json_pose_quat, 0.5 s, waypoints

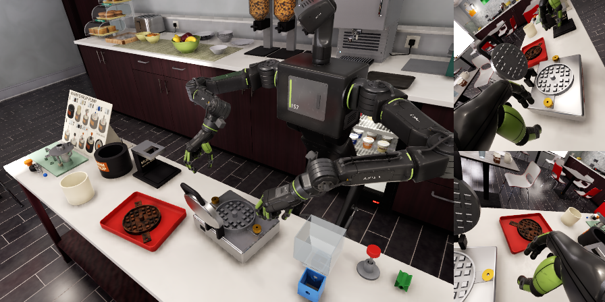R 487 -175 987, 10 22 -97, 87 -50 -3, 40, tips 15 19 124, 24 74 126, 6 74 125, -10 40 66, -21 39 60. L 488 166 974, -4 -12 -99, -59 80 -7, 40, tips 15 -19 124, 24 -74 125, 6 -75 125, -10 -40 66, -21 -39 59. Base. Camera 991 568 1626, -54 -64 -54, -72 69 -8
{"right": {"position": [0.487, -0.175, 0.987], "rotation": [0.072, -0.861, -0.495, -0.097], "gripper": 0.040, "thumb": [0.015, 0.019, 0.124], "index": [0.024, 0.074, 0.126], "middle": [0.006, 0.074, 0.125], "ring": [-0.010, 0.040, 0.066], "little": [-0.021, 0.039, 0.060]}, "left": {"position": [0.488, 0.166, 0.974], "rotation": [0.039, 0.311, -0.948, 0.048], "gripper": 0.040, "thumb": [0.015, -0.019, 0.124], "index": [0.024, -0.074, 0.125], "middle": [0.006, -0.075, 0.125], "ring": [-0.010, -0.040, 0.066], "little": [-0.021, -0.039, 0.059]}, "base": [0.000, 0.000, 0.000]}

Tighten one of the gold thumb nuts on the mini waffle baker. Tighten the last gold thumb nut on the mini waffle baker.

{"right": {"position": [0.471, -0.214, 1.001], "rotation": [0.173, -0.799, -0.520, -0.246], "middle": [0.006, 0.075, 0.126], "ring": [-0.010, 0.041, 0.065]}, "left": {"position": [0.468, 0.203, 0.988], "rotation": [0.151, 0.591, -0.763, 0.213], "ring": [-0.010, -0.040, 0.065]}}
